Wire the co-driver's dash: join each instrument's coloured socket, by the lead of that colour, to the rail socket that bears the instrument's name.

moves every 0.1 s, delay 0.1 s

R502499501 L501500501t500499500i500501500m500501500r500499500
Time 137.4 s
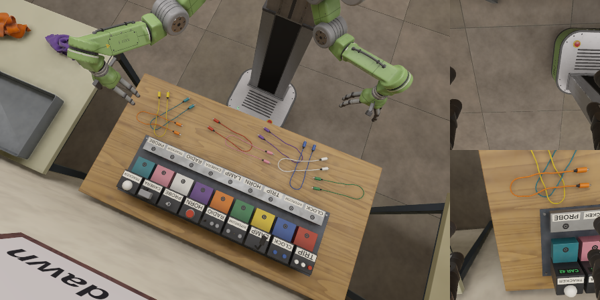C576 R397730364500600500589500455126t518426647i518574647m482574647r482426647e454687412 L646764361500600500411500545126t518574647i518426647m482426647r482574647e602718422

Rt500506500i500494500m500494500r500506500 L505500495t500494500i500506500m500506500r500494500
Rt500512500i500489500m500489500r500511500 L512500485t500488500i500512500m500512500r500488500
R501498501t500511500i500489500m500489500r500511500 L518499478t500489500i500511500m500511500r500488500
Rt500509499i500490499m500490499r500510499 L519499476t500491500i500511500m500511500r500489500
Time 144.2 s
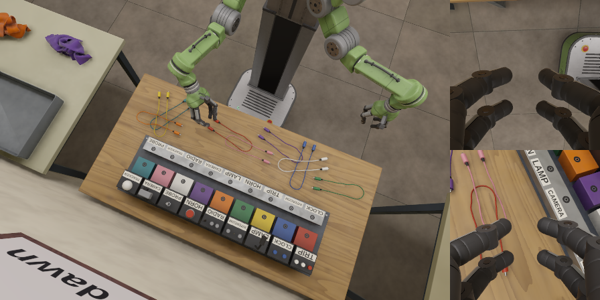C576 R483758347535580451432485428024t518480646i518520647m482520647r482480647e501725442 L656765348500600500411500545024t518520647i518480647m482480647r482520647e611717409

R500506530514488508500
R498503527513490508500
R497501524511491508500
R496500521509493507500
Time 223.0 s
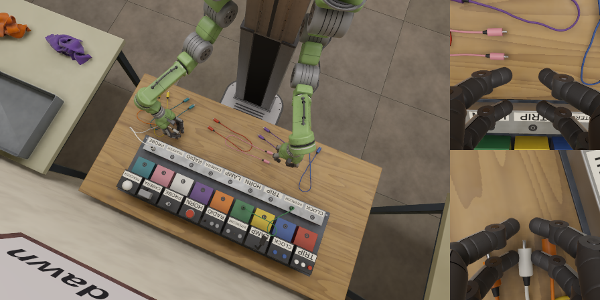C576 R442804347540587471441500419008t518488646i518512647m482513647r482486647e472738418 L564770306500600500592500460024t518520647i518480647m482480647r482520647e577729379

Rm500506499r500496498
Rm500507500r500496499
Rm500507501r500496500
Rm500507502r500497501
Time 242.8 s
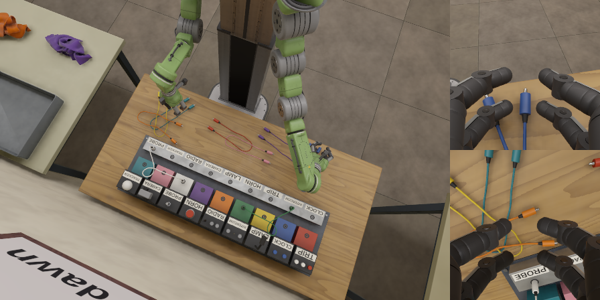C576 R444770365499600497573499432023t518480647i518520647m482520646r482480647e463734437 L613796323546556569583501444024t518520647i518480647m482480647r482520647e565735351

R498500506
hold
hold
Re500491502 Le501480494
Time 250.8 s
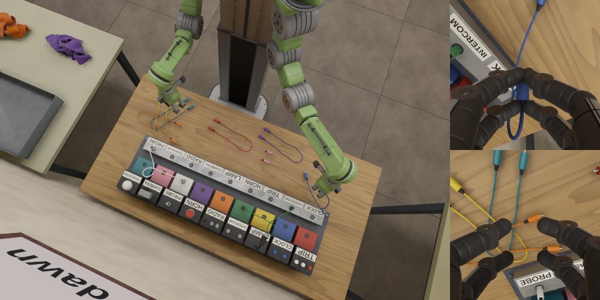C576 R443770367500600500573500432023t518480647i518520647m482520646r482480647e463730438 L599769273512598483584500554000t518503647i518494647m482489647r482506647e567724355

L492501474490485492500
L492505474491485492500
L492507474492484492500
L492510475492484491500
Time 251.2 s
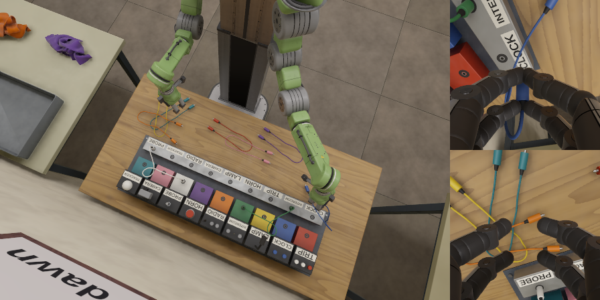C576 R443770368500600500573500432023t518480647i518520647m482520646r482480647e463730438 L597771261527593475570499572000t518503647i518494647m482489647r482506647e563726351

L492513477492484490500
L493518481493485490500
L495522486494485490500
L496525491494486491500
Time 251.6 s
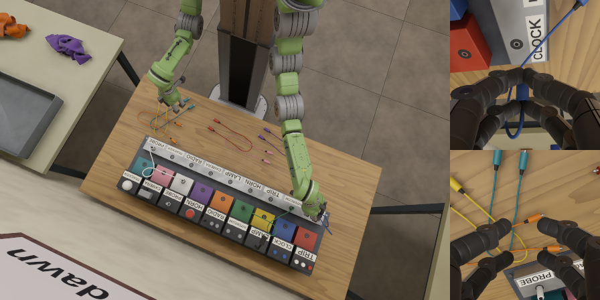C576 R443770367500600500573500432023t518480647i518520647m482520646r482480647e463730439 L594777251544586474552499586000t518503647i518494647m482489647r482506647e559725345

L497525495495489492500
L498521499497493495500
L499514500
L500507501500500500500
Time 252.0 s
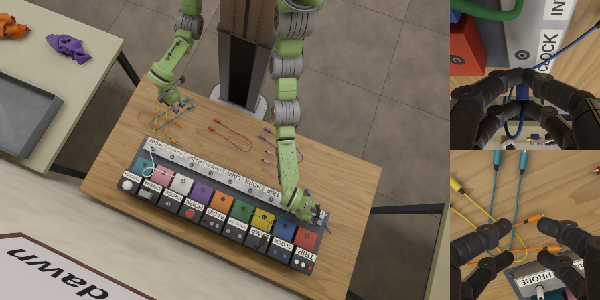C576 R443770367500600500573500432023t518480647i518520647m482520646r482480647e463730439 L594786249555580477539499592000t518503647i518494647m482489647r482506647e555726340

hold
hold
hold
hold
hold
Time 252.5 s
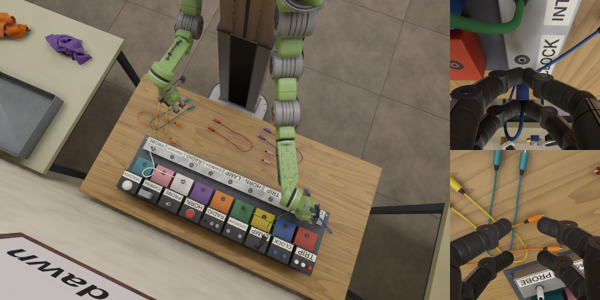C576 R443770368500600500573500432023t518480647i518520647m482520646r482480647e463730439 L594788249555580477539499592000t518503647i518494647m482489647r482506647e555726340

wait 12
L499504501
L499509500
L499510500
L500508501
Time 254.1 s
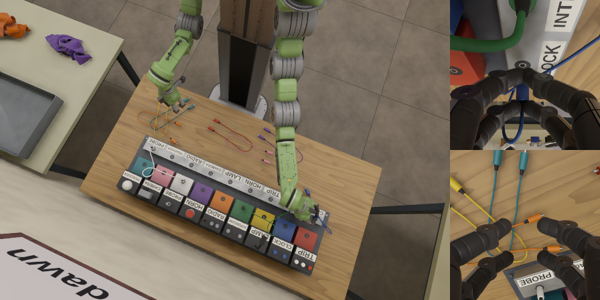C576 R443770368500600500573500432023t518480647i518520647m482520646r482480647e463730439 L594790249555580477539499592000t518503647i518494647m482489647r482506647e555726339

L500508502
L500508501
hold
hold
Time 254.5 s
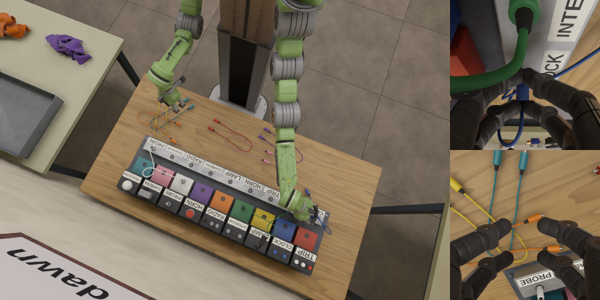C576 R443770368500600500573500432023t518480647i518520647m482520646r482480647e463730439 L594793249555580477539499592000t518503647i518494647m482489647r482507647e555726338

hold
hold
hold
hold
hold
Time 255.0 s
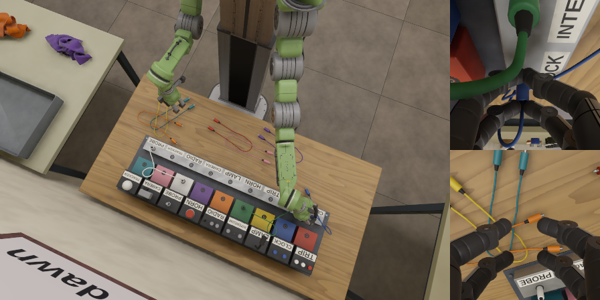C576 R443770368500600500573500432023t518480647i518520647m482520646r482480647e463730438 L594793249556580477539499592000t518503647i518494647m482489647r482507647e555726338

L499505502
L498507503
L498509503
Re500501499 L499512503e500493495
L500514502
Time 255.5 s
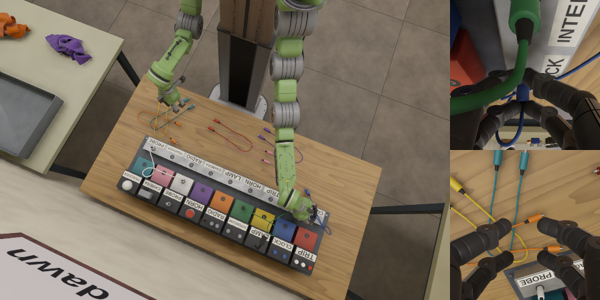C576 R443770368500600500573500432023t518480647i518520647m482520646r482480647e463730438 L593794249556580476539500592000t518503647i518494647m482489647r482507647e555726338

L501513502
L500513503
L500512503r500461472
L500507503
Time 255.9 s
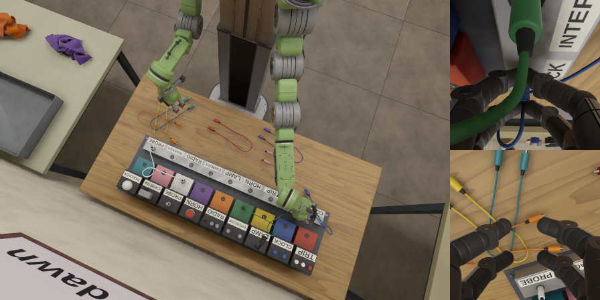C576 R443770368500600500573499432023t518480647i518520647m482520646r482480647e463730438 L593795249556579476539500592000t518503647i518494647m482490647r482507647e555724337

L500502503
L500500503
L500498503
hold
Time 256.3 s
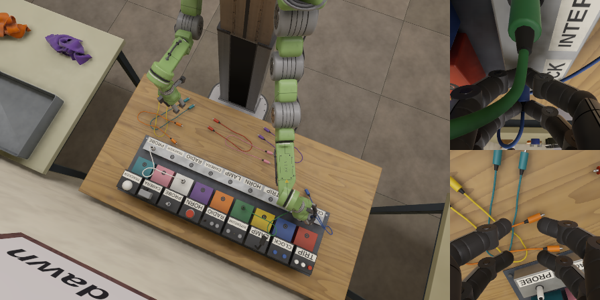C576 R443770367500600500573500432023t518480647i518520647m482520646r482480647e463730438 L593795249556580476539500592000t518503647i518494647m482490647r482507647e555724338

L499498502
L499498502
hold
hold
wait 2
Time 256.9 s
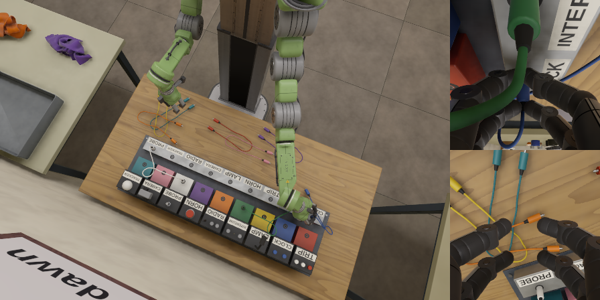C576 R443770367500600500573500432023t518480647i518520647m482520646r482480647e463730439 L593795249555580477540499592000t518503647i518494647m482490647r482507647e555724338

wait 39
Lt500474483i500538473m500538475r500463474
Lt500485490i500525484m500526485r500476485
Lt500502497i500504495m500507496r500496496
Lt500510500i500493499m500497500r500506500
Lr500507500
Lt500506501m500497500r500508501
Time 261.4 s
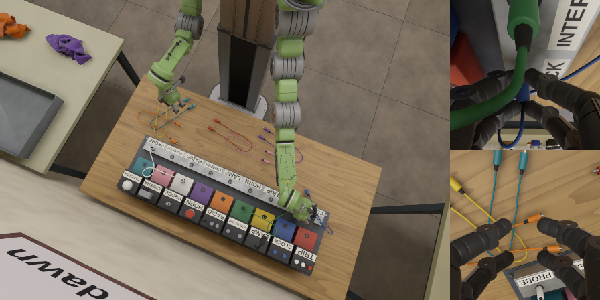C576 R443770367500600500573500432023t518480647i518520647m482520646r482480647e463730439 L593795249555580477540499592000t518507645i518493645m482489647r482508646e555724338

Lr500503501
Lr500501500
L497495502t500505500i500495500m500496500r500503500
L491486505t500507500i500493500m500494500r500506500
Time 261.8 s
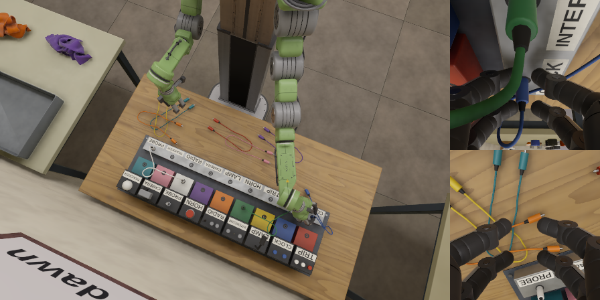C576 R443770368500600500573500432023t518480647i518520647m482520646r482480647e463730439 L593795249555580477540499592010t518513646i518487646m482486647r482514647e555724338

L485477507500500502500
L483471508503500507500
L484469508505500512500
L486467507507500515500
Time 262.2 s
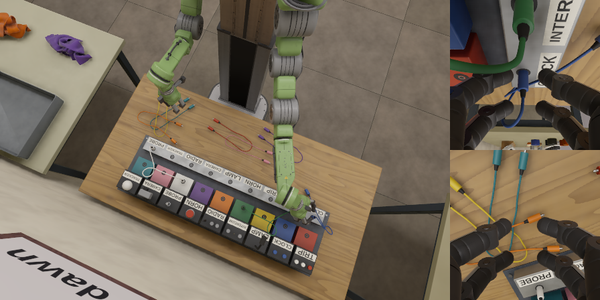C576 R443770367500600500573500432023t518480647i518520647m482520646r482480647e463730439 L588788251552583478540500592023t518520646i518481646m482481647r482520647e554724342

L488467506508499517500
L488467505507499516500
L490472505506500513500
L494483504
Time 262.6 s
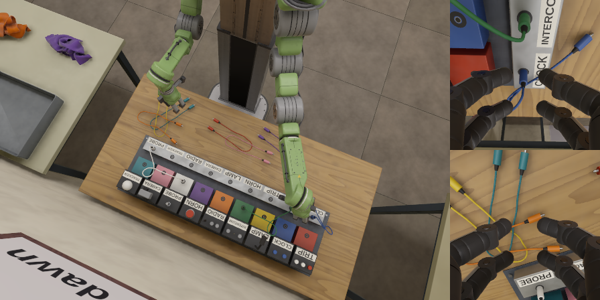C576 R443770367500600500573500432023t518480647i518520647m482520646r482480647e463730438 L582775254533593486539500592024t518520646i518480646m482480647r482520647e556717340

hold
hold
hold
B501501500
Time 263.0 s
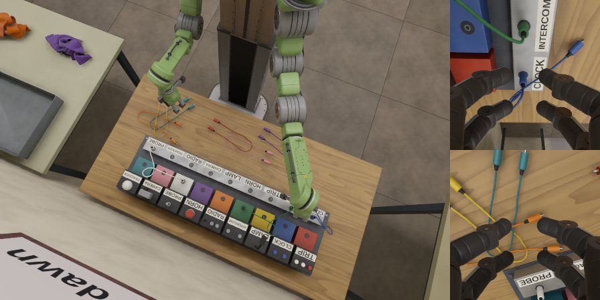C576 R443770368500600500573500432023t518480647i518520647m482520646r482480647e463730438 L580771254527596489540499592024t518520646i518480646m482480647r482520647e557715338

B503509500
B505521500
B508534500
B511544500
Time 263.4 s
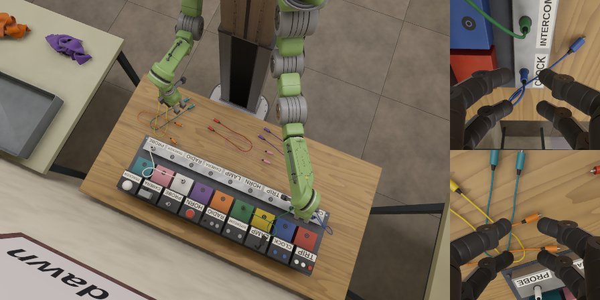C576 R445770366501600499573499432023t518480647i518520647m482520646r482480647e466730436 L582770253528595489540499592024t518520646i518480646m482480647r482520647e560714336

B513552501
B514556501
B514557501
B513555500
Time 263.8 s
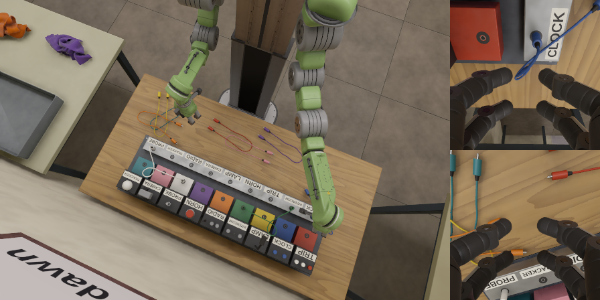C576 R463770352500600500573500432023t518480647i518520647m482520646r482480647e483730423 L600771239527596489539499592024t518520646i518480646m482480647r482520647e577714323

B512549500
B510541500
B508531501
L497497502500500500500 B505520501
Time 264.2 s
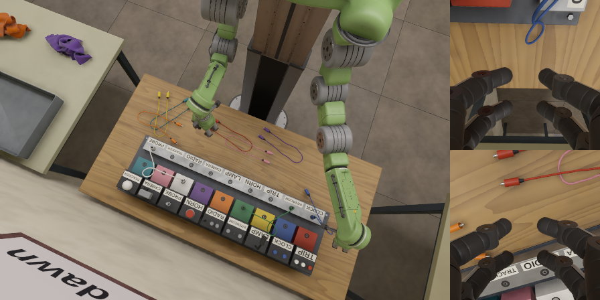C576 R480769340500600500573500432023t518480647i518520647m482520646r482480647e500730411 L618771227527596489539499592024t518520646i518480646m482480647r482520647e594715311

hold
hold
hold
hold
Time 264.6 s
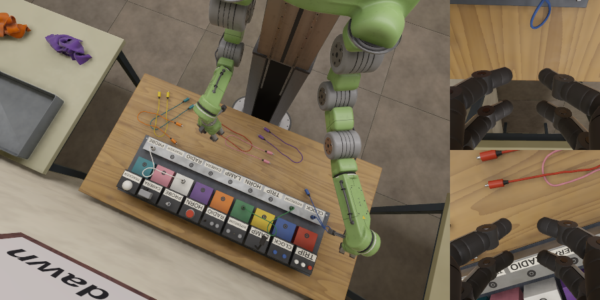C576 R484770336500600500573500432023t518480647i518520647m482520646r482480647e504730408 L622771224527596490539499592024t518520646i518480646m482480647r482520647e598714308

hold
hold
hold
hold
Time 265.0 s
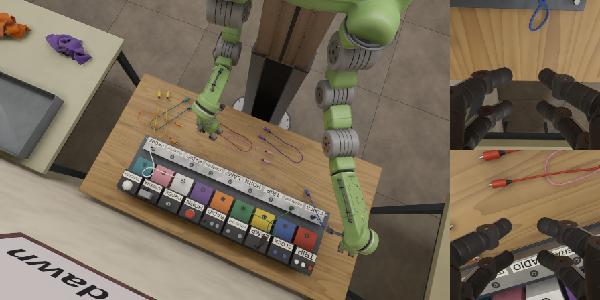C576 R484770337500600500573500432023t518480647i518520647m482520646r482480647e504730408 L621771224527596489539499592024t518520646i518480646m482480647r482520647e598714308

hold
hold
L493499513502504504500
L488500523504508508500
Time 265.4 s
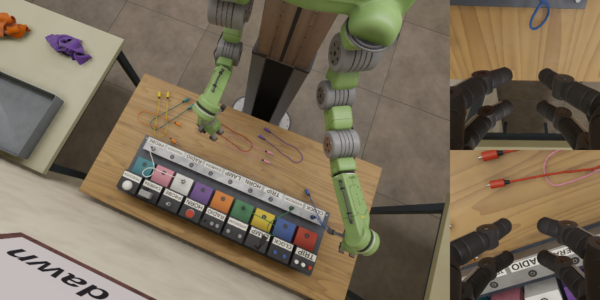C576 R484770337500600500573500432023t518480647i518520647m482520646r482480647e504730408 L622771224527596489539499592024t518520646i518480646m482480647r482520647e598714308

L486501530505511510500
L486500532506512511500
L485501533507513511500
L484501533508513511500
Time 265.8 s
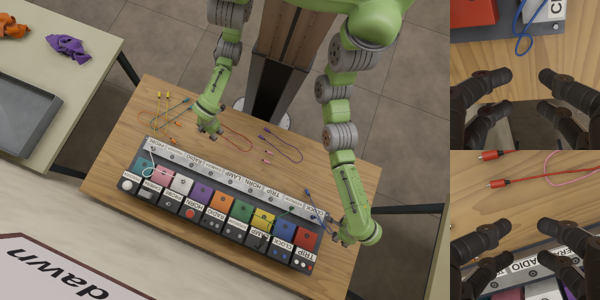C576 R484770337500600500573500432023t518480647i518520647m482520646r482480647e504730408 L616772234513599493552499586024t518520646i518480646m482480647r482520647e599717316

L484502532509513511500
L485501531509513511500
L485502531510513511500
L485504532511513510500
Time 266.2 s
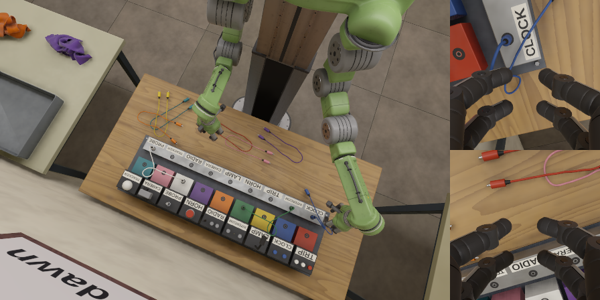C576 R484770337500600500573500432023t518480647i518520647m482520646r482480647e504730408 L609772247498600503567499575024t518520646i518480646m482480647r482520647e599717322

L485506531511513509500
L485508530511513509500
L485512528511513509500
L487516526512513508500
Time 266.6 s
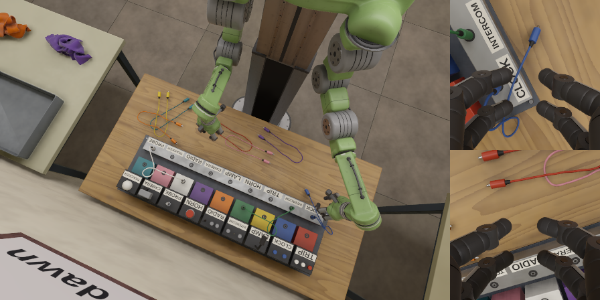C576 R484770337500600500573500432023t518480647i518520647m482520646r482480647e504730408 L603775260487597518579499561024t518520646i518480646m482480647r482520647e599715325

L488520523512513507500
L490522520512513507500
L492524516512512506500
L495524512512512505500
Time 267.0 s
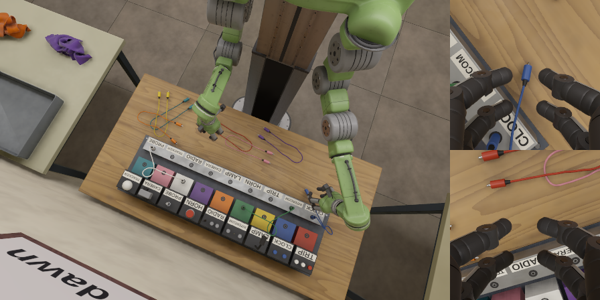C576 R484770337500600500573500432023t518480647i518520647m482520646r482480647e504730408 L597783270482591537589499545024t518520646i518480646m482480647r482520647e599715322

L496521508511511504500
L497517505509510504500
L499509503505506502500
hold
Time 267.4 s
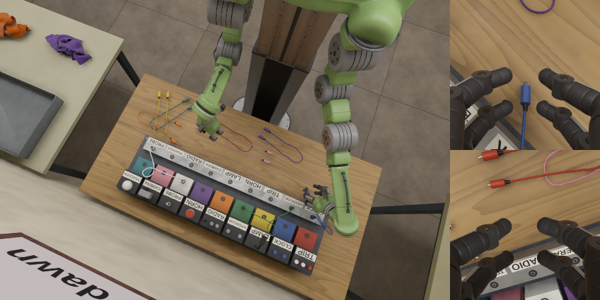C576 R484770337500600500573500432023t518480647i518520647m482520646r482480647e504730408 L596791274483582554595499530024t518520646i518480646m482480647r482520647e599716313

L500499502
hold
hold
hold
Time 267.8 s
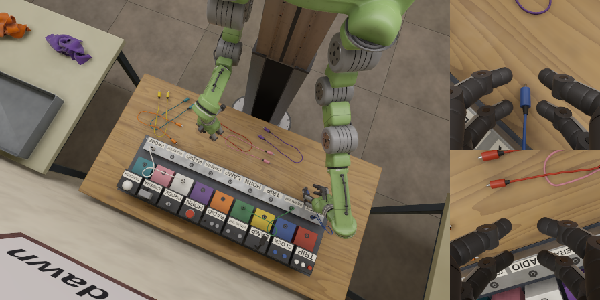C576 R484770337500600500573500432023t518480647i518520647m482520646r482480647e504730408 L596792274484582556596499528024t518520646i518480646m482480647r482520647e599717312

L500499500
hold
L501499501
hold
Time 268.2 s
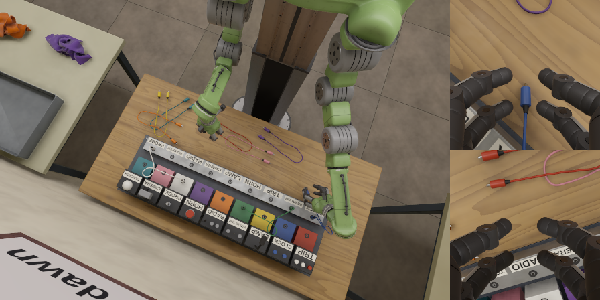C576 R484770336500600500573500432023t518480647i518520647m482520646r482480647e504730408 L596792274484582556596499528024t518520646i518480646m482480647r482520647e599717312

hold
hold
L500507501501500500500i500501500m500501500r500498499
L501514500502499501500t500493498i500510497m500511497r500488496
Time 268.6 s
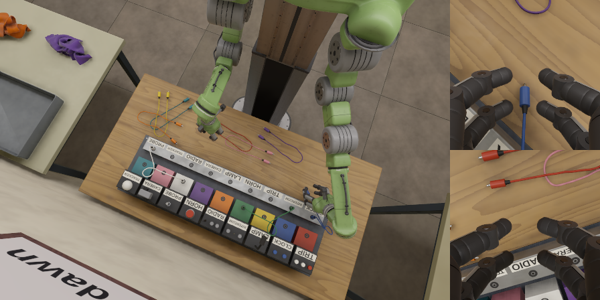C576 R484770337500600500573500432023t518480647i518520647m482520646r482480647e504730408 L596792274484582556596499528024t518520646i518480646m482480647r482520647e599717312

L502517500502499501500t500498500i500502500m500502500r500497500
L502516499502499501500t500495499i500507498m500507498r500493498
Re500499499 L501514500502499501500t500488495i500517493m500517492r500484493e502508491
L500510501502500500500t500499500i500502500m500502500r500498500
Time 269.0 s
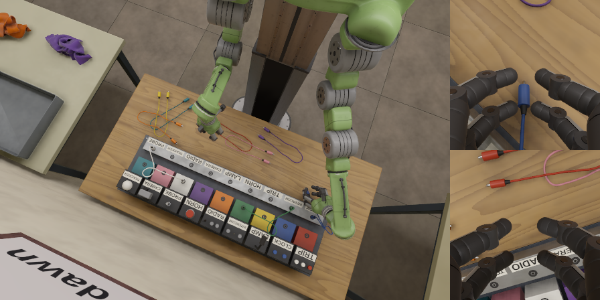C576 R484770337500600500573500432023t518480647i518520647m482520646r482480647e504730408 L597799274482579558596499530015t518516646i518485645m482485646r482514646e600719308

L499505501501500500500t500504502i500493503m500493503r500507503
L499500501m500490504r500510504
Li500494502r500507502
hold
